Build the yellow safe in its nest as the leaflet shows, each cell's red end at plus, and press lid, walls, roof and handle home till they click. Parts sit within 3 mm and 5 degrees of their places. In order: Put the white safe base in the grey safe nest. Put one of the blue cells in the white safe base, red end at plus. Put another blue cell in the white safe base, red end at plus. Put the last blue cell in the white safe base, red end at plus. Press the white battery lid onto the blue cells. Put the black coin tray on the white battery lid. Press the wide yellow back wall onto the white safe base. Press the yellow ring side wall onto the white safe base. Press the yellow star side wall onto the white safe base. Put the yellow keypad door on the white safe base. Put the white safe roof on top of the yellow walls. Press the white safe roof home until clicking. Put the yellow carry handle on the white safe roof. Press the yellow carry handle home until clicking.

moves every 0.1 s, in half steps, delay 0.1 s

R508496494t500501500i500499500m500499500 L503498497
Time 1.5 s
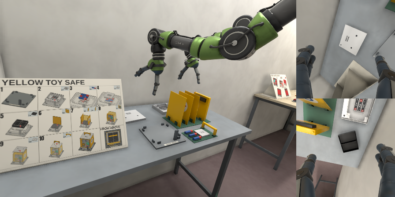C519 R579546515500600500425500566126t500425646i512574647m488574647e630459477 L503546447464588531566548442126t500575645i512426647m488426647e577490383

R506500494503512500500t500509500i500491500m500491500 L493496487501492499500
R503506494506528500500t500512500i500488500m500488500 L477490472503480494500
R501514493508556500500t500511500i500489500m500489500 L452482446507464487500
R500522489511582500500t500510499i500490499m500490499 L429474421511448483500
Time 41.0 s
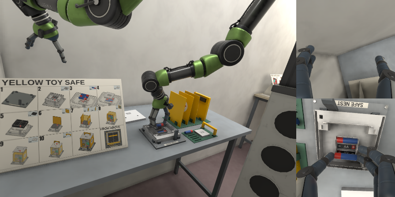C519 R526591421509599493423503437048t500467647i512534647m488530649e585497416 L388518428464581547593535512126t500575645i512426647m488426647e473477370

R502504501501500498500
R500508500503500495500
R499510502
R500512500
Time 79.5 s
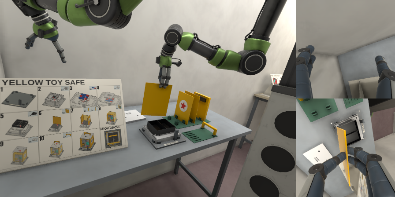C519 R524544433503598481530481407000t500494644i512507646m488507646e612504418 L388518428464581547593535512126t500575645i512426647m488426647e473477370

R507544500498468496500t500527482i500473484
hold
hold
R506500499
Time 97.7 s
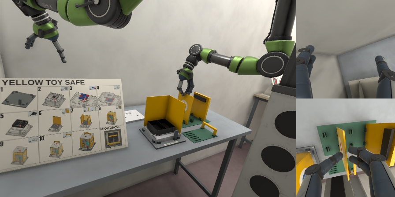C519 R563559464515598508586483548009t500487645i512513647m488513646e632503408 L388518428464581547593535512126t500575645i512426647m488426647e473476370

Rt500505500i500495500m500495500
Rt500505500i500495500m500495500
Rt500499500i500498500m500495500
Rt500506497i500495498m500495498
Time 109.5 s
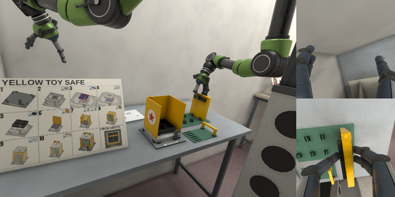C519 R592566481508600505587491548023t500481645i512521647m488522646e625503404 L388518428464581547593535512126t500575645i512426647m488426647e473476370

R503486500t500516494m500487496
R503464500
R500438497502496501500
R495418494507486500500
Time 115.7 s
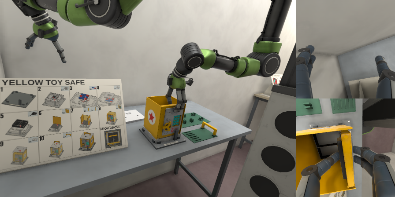C519 R537561407504600491547490412023t500481645i512521647m488521646e627504419 L388518428464581547593535512126t500575645i512426647m488426647e473476370

R503498500500500500500
hold
hold
hold
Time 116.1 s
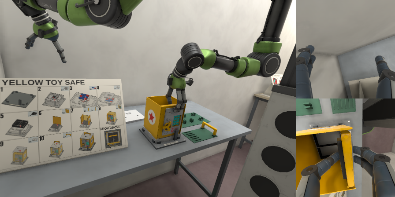C519 R537561407504600491547490412023t500481645i512520647m488521646e627504419 L388518428464581547593535512126t500575645i512426647m488426647e473476370

hold
R503500500t500511497i500489497m500489496
Rt500504499i500496499m500496499
Rt500499500i500501500m500501500
R501496498t500498500i500502500m500502500
R503482500t500497500i500503500m500503500
R503466500t500496500i500504500m500504500
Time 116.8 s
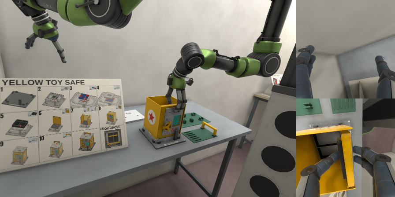C519 R537561407504600491547490412027t500479645i512523647m488523646e627504419 L388518428464581547593535512126t500575645i512426647m488426647e473476370

R503454500t500492500i500506500m500507500
R503454500m500504500
R503466500m500503500
hold
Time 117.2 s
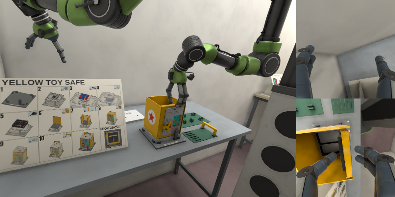C519 R537554407504600491547490412040t500471645i512528647m488528646e627504419 L388518428464581547593535512126t500575645i512426647m488426647e473476370

hold
R503498500
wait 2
R502488511501518506500t500491500i500508500m500508500 L524510497494496498500
R500478524502542511500t500483500i500517500m500517500 L547526496488490496500
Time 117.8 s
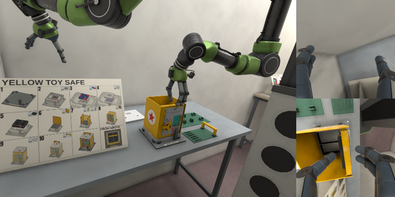C519 R537552407504600491547490412042t500470645i512529647m488529646e627504419 L388518428464581547593535512126t500575645i512426647m488426647e473477370

R496466547499574519500t500476500i500524500m500524500 L581550494482482494500
R495462563496596527500t500473500i500528500m500527500 L603564493482476494500
R494464574491612530500t500473500i500524500m500523500 L620572490486474500500
R492472580484620533500t500477500i500518500m500518501 L623570489492476504500
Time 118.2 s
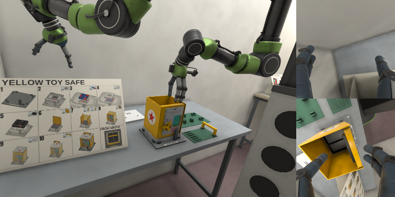C519 R536548413492599491516492402086t500447646i512551648m488551647e627504418 L398525427463585537593533516126t500575645i512426647m488426647e482484370

R491480582477622535500t500487500i500515499m500514500 L609560489500482507500
R491484582473622537500t500494499i500509499m500509499 L583546490504486508500
R490486579469620540500m500505499 L551526494
R490486576467620540500 L524512497502496504500
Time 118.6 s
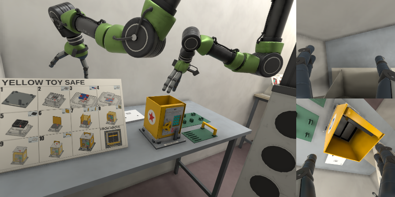C519 R534544427467594494452477415126t500426646i512573647m488572647e629504418 L416536425456585530589537527126t500575645i512426647m488426647e501496365

R489488573464618541500
R491486572463620538500
R491484567460620535500
R492484563456620530500
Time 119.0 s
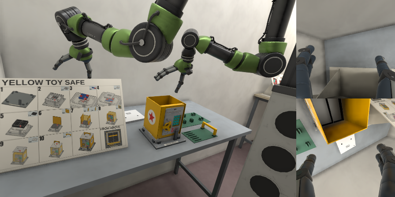C519 R531542439445583506419449469126t500425645i512574647m488574646e631504416 L419538425454584530588538529126t500575645i512426647m488426647e505498364

R492484560453618525500
R489486556449616520500
R490488549448612515500
R489490544447604509500 L503498500
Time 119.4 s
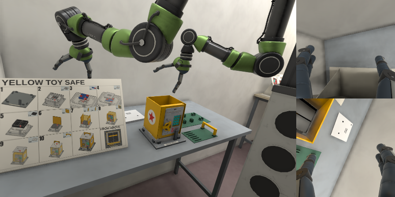C519 R529539450443579525432438539126t500425645i512574647m488574646e628504415 L419538425454584530588538529126t500575645i512426647m488426647e505498364

R494494533453586504500
R495496524463562501500
R501498513478536499500
hold
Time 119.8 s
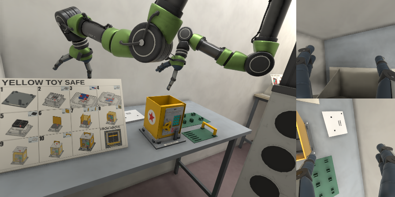C519 R527538457455585529467454582126t500425645i512574647m488574646e621505418 L419538425454584530588538528126t500575645i512426647m488426647e505498364

R504498501497506500500
R503498500
hold
hold
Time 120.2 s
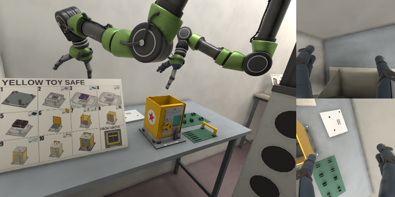C519 R527538457458586529473458587126t500425645i512574647m488574646e620505418 L419538425454584530588538529126t500575645i512426647m488426647e505498364

hold
hold
L501500498
hold
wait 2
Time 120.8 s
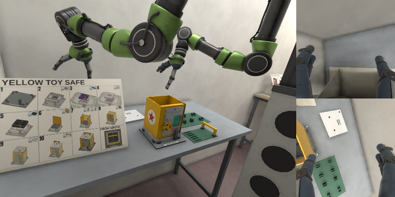C519 R527538457458586529473458586126t500425645i512574647m488574646e620505418 L419538425454584530588538529126t500575645i512426647m488426647e505498364

B501501500
B505506500
B513517500
B523529500
B531540500
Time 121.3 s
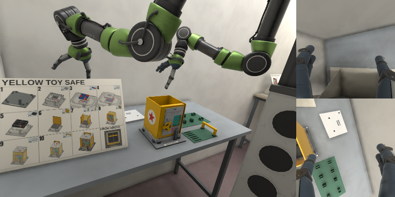C519 R525538457457586529473458587126t500425645i512574647m488574646e617505418 L417537425454583530588538529126t500575645i512426647m488426647e501498364

B536546500
B537548500
B535544500
R508498499 B530538500
